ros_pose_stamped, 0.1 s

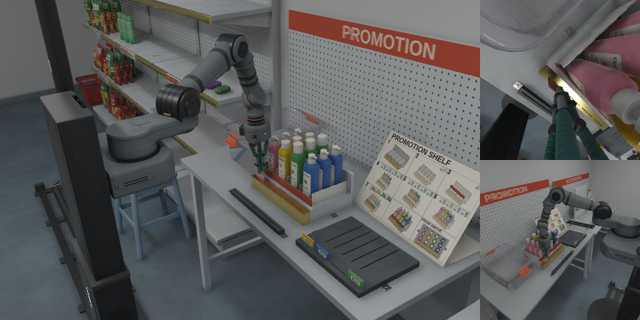R 585 151 80, 5 -4 -100, 100 0 5, 6. Base. Camera -268 -1207 944, 43 78 -45, 86 -51 -5
pose: {position: {x: 0.5850, y: 0.1507, z: 0.0802}, orientation: {x: 0.709, y: 0.705, z: 0.003, w: 0.031}}
gripper: {position: 0.0057}
base: {forward: 0.0000, left: 0.0000, turn_left: 0.000}

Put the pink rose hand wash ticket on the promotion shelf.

pose: {position: {x: 0.5808, y: 0.1495, z: 0.0763}, orientation: {x: 0.709, y: 0.705, z: 0.000, w: 0.028}}
gripper: {position: 0.0000}
